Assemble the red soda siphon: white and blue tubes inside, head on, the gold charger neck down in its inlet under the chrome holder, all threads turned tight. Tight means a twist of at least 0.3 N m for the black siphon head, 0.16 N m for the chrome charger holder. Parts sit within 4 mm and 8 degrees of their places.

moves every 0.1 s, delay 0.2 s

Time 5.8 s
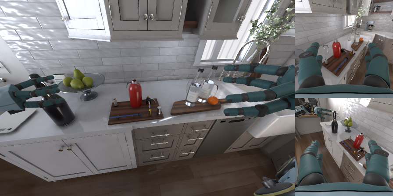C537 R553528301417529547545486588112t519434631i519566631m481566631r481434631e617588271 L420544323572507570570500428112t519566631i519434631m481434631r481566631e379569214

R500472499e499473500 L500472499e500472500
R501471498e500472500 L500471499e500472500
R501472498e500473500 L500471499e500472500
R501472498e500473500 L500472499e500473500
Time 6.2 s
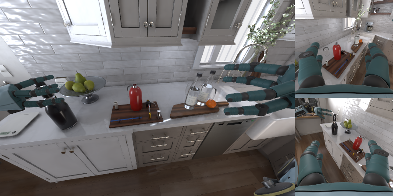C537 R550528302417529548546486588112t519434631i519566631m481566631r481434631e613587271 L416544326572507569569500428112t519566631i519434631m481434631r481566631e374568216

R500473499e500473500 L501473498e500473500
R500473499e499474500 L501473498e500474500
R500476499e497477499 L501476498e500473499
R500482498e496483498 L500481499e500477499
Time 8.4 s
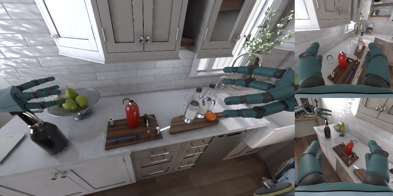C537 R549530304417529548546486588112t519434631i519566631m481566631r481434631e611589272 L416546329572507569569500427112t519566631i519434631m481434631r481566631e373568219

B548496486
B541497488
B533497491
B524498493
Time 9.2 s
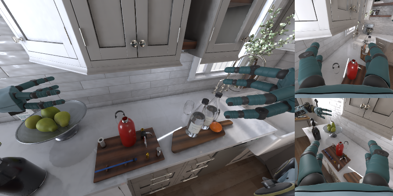C537 R551529301418529549547486587112t519434631i519566631m481566631r481434631e613587269 L418545326573507568568500427112t519566631i519434631m481434631r481566631e375566216

hold
hold
hold
hold
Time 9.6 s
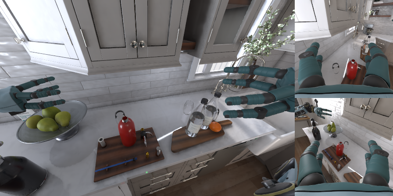C537 R550531300417529548546485588112t519434631i519566631m481566631r481434631e612589270 L417546324572507569569501427112t519566631i519434631m481434631r481566631e374569215

hold
hold
hold
hold
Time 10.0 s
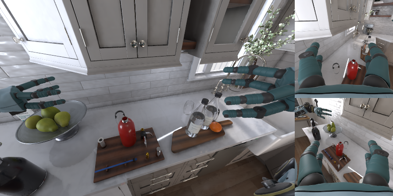C537 R551529301418529549547486587112t519434631i519566631m481566631r481434631e613587269 L418545326573507568568500427112t519566631i519434631m481434631r481566631e375567217

hold
hold
hold
Re496501508
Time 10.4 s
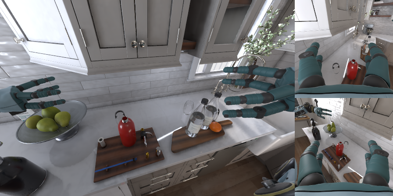C537 R550531300417529548546486588112t519434631i519566631m481566631r481434631e612589269 L416546325572507569569500427112t519566631i519434631m481434631r481566631e374569215

Re492502516
Re487503524
Rt500501500i500499500m500499500r500501500e485502527 Lt500499500i500501500m500501500r500499500
R499500505499501501500t500512500i500488500m500488500r500512500 L500505499499500501500t500488500i500512500m500512500r500488500
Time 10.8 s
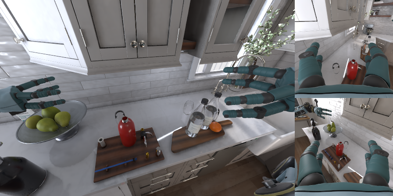C536 R551529301418529549547486587112t519434631i519566631m481566631r481434631e612588272 L418545327573507568568500427112t519566631i519434631m481434631r481566631e374567217

R497502513497503501500 L501514498497499502500t500488500i500512500m500512500r500488500
R493505529494508503500t500511499i500489499m500489499r500511499 L502532497494497505500t500489500i500511500m500511500r500489500
R489509547490513505500t500511499i500490499m500490499r500510499 L503551497490495508500t500489500i500511500m500511500r500489500
R486515562486518507500t500512500i500489500m500489500r500511500 L504568496486493511500t500489500i500511500m500511500r500489500
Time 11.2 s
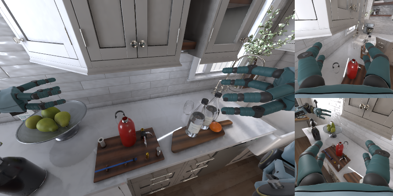C537 R550531302418529548547487587097t519444632i519557632m481557632r481443632e608590277 L416548324572508569569500428098t519556631i519443632m481443632r481557632e374569214

R483521572483522509500t500513500i500488500m500488500r500512500 L504578496483492513500t500489500i500511500m500511500r500489500
R481528574481525510500t500513500i500488500m500488500r500512500e508492494 L503583495482492514500t500489500i500511500m500511500r500489500
R479534573479528511500t500512500i500488500m500488500r500512500e510486497 L503584495482492515500t500489500i500511500m500511500r500489500
R477542567477531513500t500512500i500488500m500488500r500512500e512479499 L503585494482492515500t500490500i500511500m500511500r500489500
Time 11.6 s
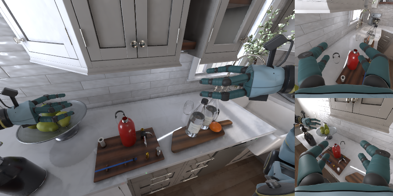C537 R545535319424532557560502580071t519458631i519545631m481545631r481455631e609589275 L417567324566524571574498433072t519543631i519455631m481455631r481545631e374565210

R475550560475533514500t500512500i500488500m500488500r500512500e514468501 L503584494482492515500t500495500i500505500m500505500r500495500
R473557547474534514500t500511500i500488500m500488500r500512500e514460505 L504582496482491514500t500496500i500505500m500505500r500495500
R473561534474534514500t500505500i500489500m500489500r500511500e509458512 L505578498483492513500t500496499i500505499m500505499r500495499
R473566521474534514500t500503500i500495500m500495500r500505500 L507576502485492512500t500499500i500503500m500503500r500497500
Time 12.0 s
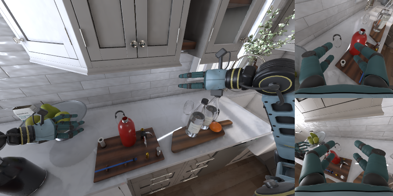C536 R540545343440539570580529553041t519473631i519531631m481531631r481469631e613581275 L419593325554547569579498439049t519531631i519466632m481466632r481534632e374565212

R471570509473534514500 L510573510487494511500i500502500m500502500r500498500
R467573496474534514500t500507498i500491497m500491497r500509497 L513567516490495509500t500501500i500501500m500501500r500499500
R462572484475532513500t500502499i500496499m500496499r500504499 L514552519
R460569474476530512500t500506498i500489497m500489497r500511497 L512535517497498504500
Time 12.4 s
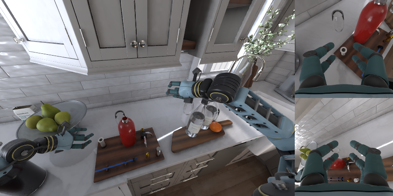C537 R530568352459553574585551511026t519480631i519522631m481522631r481478631e613575281 L420620324541565564585498447043t519529631i519470631m481470631r481530631e376576215

R459566466478528511500t500497501i500502501m500502501r500498501 L508518510
R458563460479526510500e455529521
R458561456481524510500e462515520
R458559454482522509500e467504521
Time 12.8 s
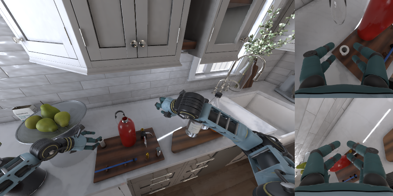C537 R520589347476568569574559467014t519484630i519515629m481514629r481486629e599587291 L425632331537570561586500449043t519530631i519470631m481470631r481530631e381584225

R459558452483520509500e466500521
R459556451483519508500e464498521
R459555449484518508500e461497521
R459554448485517507500e457496520
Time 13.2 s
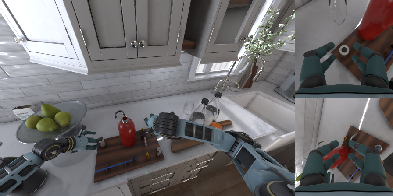C537 R505610332484579559556557440022t519481631i519519631m481519631r481481631e586592297 L424634330536571561586500449043t519530631i519470631m481470631r481530631e381587223

R459554448486515507500e454495518
R460554451487514506500e453494516
R465552458489512505500e457496511
R472546469491509504500e466503503
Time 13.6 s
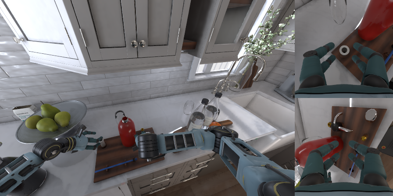C537 R492628316487586549538550422023t519480631i519519631m481519631r481481631e573592303 L424635329536571561586500449043t519530631i519470631m481470631r481530631e381587223

R482538484e480507498
R491528495e491507497
R497516500
hold
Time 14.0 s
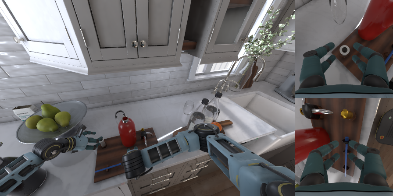C537 R482643305489590542527543414023t519480631i519519631m481519631r481481631e561592305 L424635329536571561586500449043t519530631i519470631m481470631r481530631e381587223

L501499500
hold
R501500499
hold
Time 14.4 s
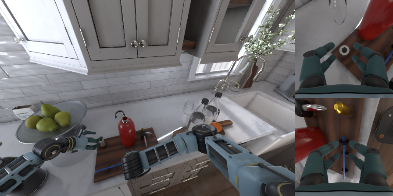C537 R480647305488591541526542413023t519480631i519519631m481519631r481481631e560593305 L424634330536571561586500449043t519530631i519470631m481470631r481530631e381587223

hold
hold
R502499499 L502498498
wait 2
L502499499
hold
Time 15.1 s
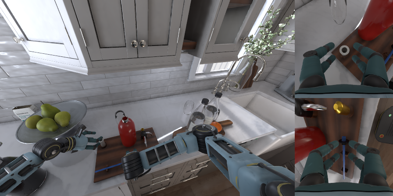C537 R481647305488591541526542413023t519480631i519519631m481519631r481481631e560593305 L424634329536571561586500449043t519530631i519470631m481470631r481530631e381586223

hold
R501504501 L504503503
R501510503 L506506506
R500516506500500501500 L509511511
R499520509 L511514513
R499520509 L511515513
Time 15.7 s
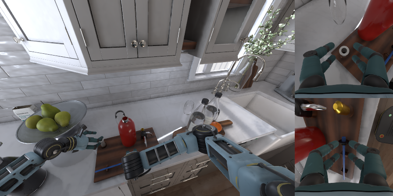C537 R481648306488591541526542413023t519480631i519519631m481519631r481481631e560593305 L425635330536571561586500449043t519530631i519470631m481470631r481530631e381587224

R499517507 L509513512
R500511504 L507508507
L504504503
hold
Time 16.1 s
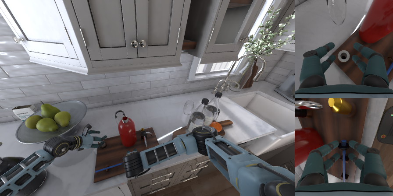C537 R480655308488591540526542413023t519480631i519519631m481519631r481481631e560595304 L427640334536571561586500449043t519530631i519470631m481470631r481530631e384591228

hold
hold
Rt500504500i500496500m500496500r500504500 Lt500495500i500505500m500505500r500495500
R500500500
Rt500504500i500496500m500496500r500504500 L500499499t500495500i500505500m500505500r500495500
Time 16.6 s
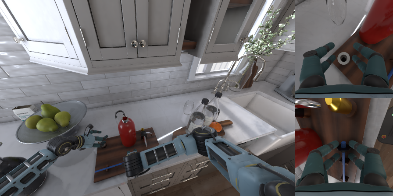C537 R480656309488591540526542413023t519480631i519519631m481519631r481481631e560595303 L428641336536571561586500449043t519530631i519470631m481470631r481530631e385592229

Rt500504500i500496500m500496500r500504500 Lt500499500i500501500m500501500r500499500
Rt500504500i500496500m500496500r500504500 Lt500495499i500507498m500507498r500493498
Rt500504500i500496500m500496500r500504500 Lt500497500i500503500m500503500r500497500
Rt500504500i500496500m500496500r500504500 Lt500495499i500508498m500508498r500492498
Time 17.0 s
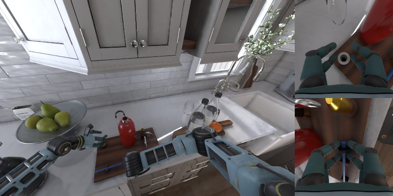C537 R479656309488591540526542413013t519485631i519515631m481515631r481485631e560595303 L428641335536571561586500449033t519524631i519475631m481475631r481525631e385592229

Rt500499500i500501500m500496500r500504500 Lt500492498i500513496m500515496r500485496
Rm500498500r500504500 Lt500501500i500499500m500502500r500498500
Rt500504498i500494497m500496498r500504498 Li500495502
Rt500510496i500485494m500488494r500512494
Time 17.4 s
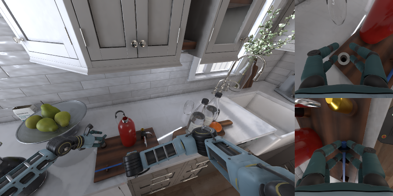C537 R479656309488591540526542413010t519488631i519513632m481511631r481489631e560595303 L428641336536571561586500449019t519518630i519483629m481477631r481523631e385592229

Rt500514494i500479490m500481490r500519490 Lt500502501
Rt500514494i500479490m500480490r500519490 Lm500503500r500497500
hold
hold
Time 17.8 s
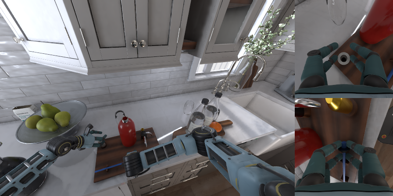C537 R479656309488591540526542413007t519489630i519512630m481510630r481491630e560595303 L428641336536571561586500449026t519522631i519479631m481476631r481524631e385592229

Lm500504499r500496499
Ri500479490
Lr500495499
L501494499m500504499
L501485499
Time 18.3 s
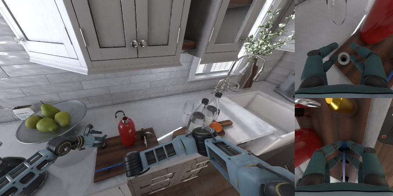C537 R479656309488591540526542413006t519490630i519512630m481509630r481491630e560595303 L428641336536571561586500449027t519522631i519479631m481477632r481523632e385592229

L503469500m500505499r500495499
L506453501r500494498
L514437503500501500500m500505498
L525427505
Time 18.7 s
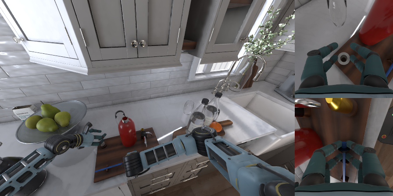C537 R479656309488591540526542413006t519490630i519512630m481509630r481491630e560595303 L428636335536571561586500449027t519522631i519479631m481477632r481523632e384591229

L535422507m500506498
L543421509500502500500
L549423510
L553425511r500494498
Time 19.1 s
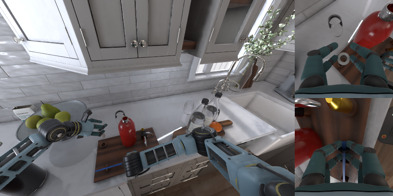C537 R479656309488591541526542413006t519490630i519512630m481509630r481491630e560595303 L435613338536571561586500449027t519522631i519479631m481477631r481523631e383587234

L558432512500501500500m500507499
L564443513500502500500
L563458513
L555474511m500508498r500493499
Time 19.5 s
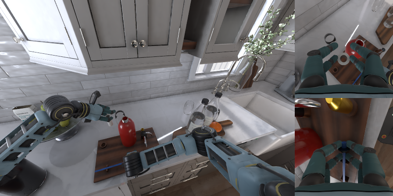C537 R479656309488591541526542413006t519490630i519512630m481509630r481491630e560595303 L452591342537571560585500448027t519522631i519479631m481477631r481523631e389583250

L539485507
L522493503
hold
Lm500508498
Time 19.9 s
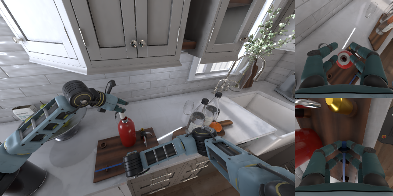C537 R480654311488591541525542413006t519490630i519512630m481509630r481491630e561593304 L469580347538571559584500446027t519522631i519479631m481477631r481523631e399577266

Lr500492498
hold
hold
R501490499 L502503499
R501480499 L503508499500500501500m500509498
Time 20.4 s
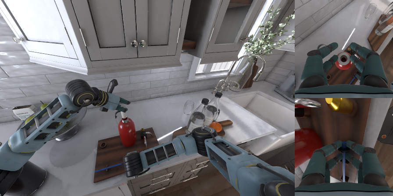C537 R479656309488591540526542413006t519490630i519512630m481509630r481491630e560595303 L469582345538571559584500446027t519522631i519479631m481477631r481523631e400578265

R501472499 L503512499r500491498
R500471499 L502514499r500491497
R501478499 L501520499m500509497
R500487499 L500526498
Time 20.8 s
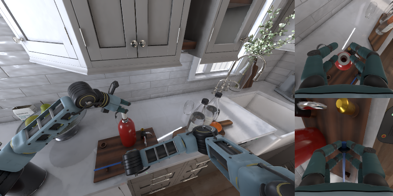C537 R479650309487591540526542413006t519490630i519512630m481509630r481491630e560594304 L470584346537571559584500446027t519522631i519479631m481478631r481523631e400579265

L500532499r500491497
L500535499
L500531499
L500525498r500490498
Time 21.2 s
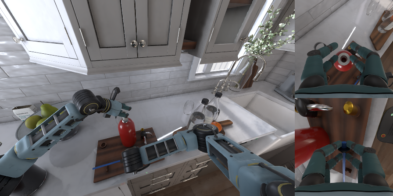C537 R479646309487591540526542413006t519490630i519512630m481509630r481491630e560592305 L470593346537571559584500446027t519522631i519479631m481478631r481523631e399582263

L501515498
hold
hold
Lr500490497
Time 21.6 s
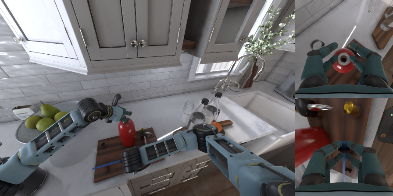C537 R479646309488591540526542413006t519490630i519512630m481509630r481491630e560592305 L470600346537571559584500446027t519522631i519479631m481478631r481523631e399585260

hold
Lr500490497
hold
Lm500510497
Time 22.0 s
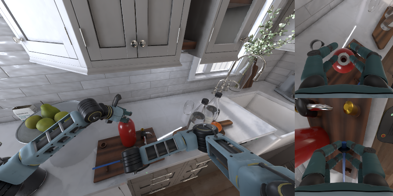C537 R479646309488591540526542413006t519490630i519512630m481509630r481491630e560592305 L470600346537571559584500446027t519522631i519479631m481477631r481522631e399586260

hold
R500499499
hold
Lm500511498
hold
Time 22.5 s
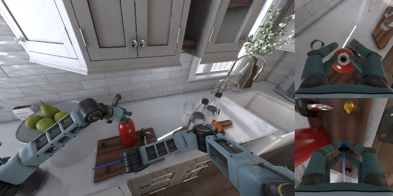C537 R479646309488591540526542413006t519490630i519512630m481509630r481491630e560592305 L470600346537571559584501446027t519522631i519479631m481477631r481522631e399586260

Lm500512497
hold
hold
R504493503501497500500 Lt500512500i500488500m500500498r500503499
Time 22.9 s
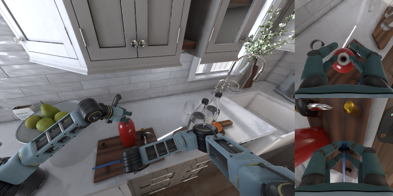C537 R479646309488591540526542413006t519490630i519512630m481509630r481491630e560592305 L470600346537571559584501446027t519522631i519479631m481477632r481522631e399586260

R509484508502493501500 Lt500523500i500476500m500485499r500519500
R517468516505486502500 L501500499t500533500i500466500m500468500r500536500
R524453524508479502500 L500499498t500530500i500465499m500460499r500539500
R528441530510475502500 L498493494i500476499m500469499r500529499
R528434534511473502500 L494487488501500500500t500511499m500483499r500515499
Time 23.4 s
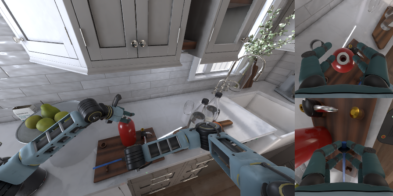C537 R481642311484590541531544416006t519490630i519512630m481509630r481491630e564589306 L470601345537571559584500446070t519544632i519458632m481464632r481538632e399586260

R525430534512473502500e554452495 L489484482503501498500
R520427533513474502500 L484487477507501495500m500499500
R514425532514476502500i500478489m500482491r500517491 L481500476512503490500
R508423531514476502500 L480515476517503487500
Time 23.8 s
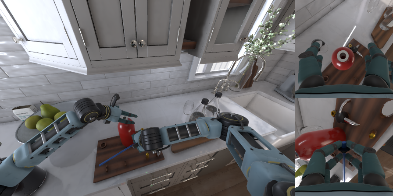C537 R490621323470584545551554433006t519489630i519512630m481509630r481491630e582574308 L469596345538571560584501446112t519566631i519434631m481434631r481566631e397583261

R503422529516475501500 L480529478521504485500
R499421528519473501500 L481537479522504484500
R496421525524470502500 L482542480522505484500
R493421522529467502500e515479491 L484544481522505484500
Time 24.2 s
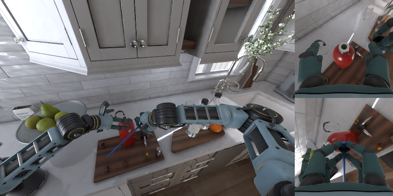C536 R494597334456577547565563457006t519489630i519512630m481509630r481491630e594562305 L463599338548555568582499443112t519566631i519434631m481434631r481566631e388588245

R491424518535465502500e515482490 L486543483522504484500
R490428514539464502500 L486541486522503484500
R488434511543465503500 L489537492520502485500
R485438509547466503500 L493531497518502487500
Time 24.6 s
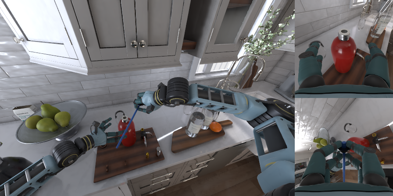C537 R490574340438563548572570501006t519489630i519512630m481509630r481491630e598557301 L458613331559529575579499438112t519566631i519434631m481434631r481566631e383591226

R481443508551469504500 L503522503513502490500
R477449505554472505500 L512513509508502494500
R470460502554476506500 L513505510
R465474499553481506500
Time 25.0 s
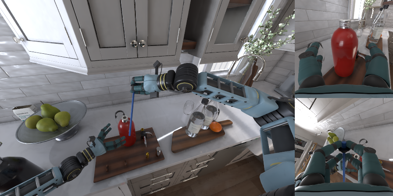C537 R485553343419538545559557558006t519489630i519511630m481509630r481491630e600555299 L455623330563504577577499437112t519566631i519434631m481434631r481566631e382587230

R465494497545486506500
R469512496535491505500
R477524495522494503500
R487527496
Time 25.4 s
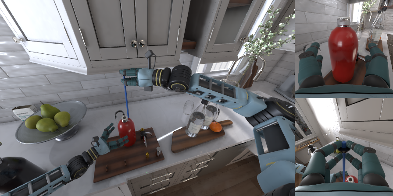C536 R476540346408509539540516590006t519489630i519511630m481509630r481491630e597556303 L460623334565500576576500435112t519566631i519434631m481434631r481566631e385588236

R495521497
hold
hold
hold
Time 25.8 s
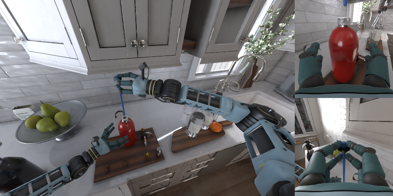C537 R469549343406500534534499594006t519489630i519511630m481509630r481491630e593565304 L459625333564500577577500436112t519566631i519434631m481434631r481566631e385590233

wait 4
L500500499
hold
hold
hold
R500505499 L504499503
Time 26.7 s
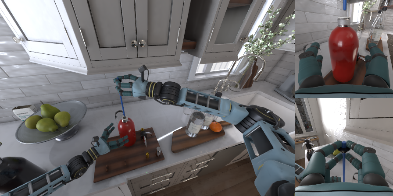C536 R470548345406499535535499594006t519489630i519511630m481509630r481491630e594565304 L460623335565500576576500435112t519566631i519434631m481434631r481566631e385588236

R500511499 L508499508
R500517499 L513500514
R500522499 L516500517
R500531499 L518500519
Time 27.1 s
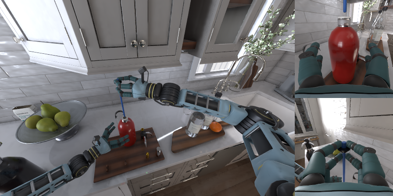C537 R469552343406500534534499594006t519489630i519511630m481509630r481491630e593567304 L460625334564500577577500436112t519566631i519434631m481434631r481566631e385591235

R500541498 L518499519
R500550498 L517499518
R500555498e496541485 L514499516
R500558498e495543483 L510499510
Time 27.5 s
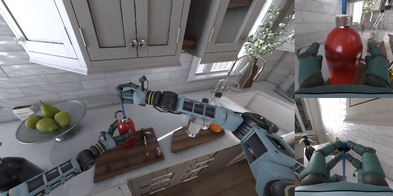C537 R470560345406499535535499594006t519489630i519511630m481509630r481491630e594572303 L466623342565500576576500435112t519566631i519434631m481434631r481566631e390592242

R500559498
R500559498
R500556498i500478488r500516492
R500545498
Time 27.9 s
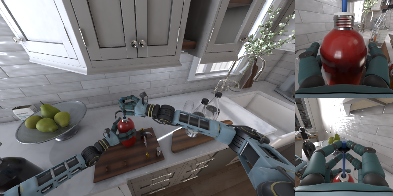C537 R470579345406499534534499594006t519489630i519511630m481509630r481491630e592585298 L469623346565500576576500435112t519566631i519434631m481434631r481566631e393593246

R500533499
R501518499
hold
R500503498
